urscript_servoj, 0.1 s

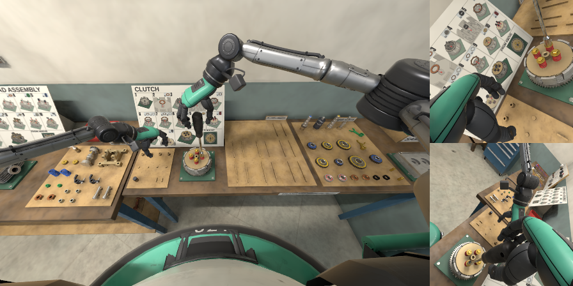R joints 87 30 -85 93 110 -65 -42, 423 32 277, 1 -2 -100, -18 98 -2, 46, tips 15 16 124, 21 77 126, 4 78 126, -13 77 122, -28 80 109. L joints 63 70 -85 111 68 -37 10, 446 215 114, -1 0 -100, -80 60 1, 60, tips 15 -9 124, 23 -84 126, 6 -84 125, -10 -41 66, -21 -39 59. Torso joints 412. Base. Head -3 51. Camera 79 -5 597, 62 -3 -78, -5 -100 0
servoj([1.5205, 0.5266, -1.4852, 1.6277, 1.9259, -1.1370, -0.7335]) # right
rq_move(132) # right
set_thumb([0.015, 0.016, 0.124]) # right
set_index([0.021, 0.077, 0.126]) # right
set_middle([0.004, 0.078, 0.126]) # right
set_ring([-0.013, 0.077, 0.122]) # right
set_little([-0.028, 0.080, 0.109]) # right
servoj([1.0932, 1.2162, -1.4898, 1.9351, 1.1791, -0.6519, 0.1724]) # left
rq_move(96) # left
set_thumb([0.015, -0.009, 0.124]) # left
set_index([0.023, -0.084, 0.126]) # left
set_middle([0.006, -0.084, 0.125]) # left
set_ring([-0.010, -0.041, 0.066]) # left
set_little([-0.021, -0.039, 0.059]) # left
set_torso([0.412])
set_base([0.000, 0.000, 0.0000])
set_head([-0.0514, 0.8884])

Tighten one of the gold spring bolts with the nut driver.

servoj([1.4821, 0.3359, -1.4179, 1.3293, 2.0672, -1.4940, -1.2847]) # right
rq_move(131) # right
set_index([0.021, 0.077, 0.125]) # right
set_ring([-0.013, 0.078, 0.122]) # right
servoj([1.0923, 1.2176, -1.4904, 1.9344, 1.1817, -0.6498, 0.1695]) # left
rq_move(95) # left
set_ring([-0.010, -0.040, 0.066]) # left
set_head([-0.0526, 0.8859])
